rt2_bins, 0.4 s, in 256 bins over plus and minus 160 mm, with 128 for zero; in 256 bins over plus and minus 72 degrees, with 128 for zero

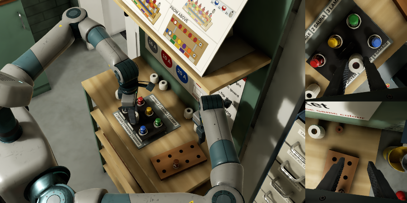R 627 -244 92, 9 0 -100, -5 -100 0, 56. L 496 53 70, 4 -4 -100, -66 -75 0, 37. Base. Camera 54 -696 1202, 37 52 -77, 81 -59 -1

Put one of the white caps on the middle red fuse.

0 128 128 128 128 128 128 143 128 128 128 128 128 128 161 128 128 128
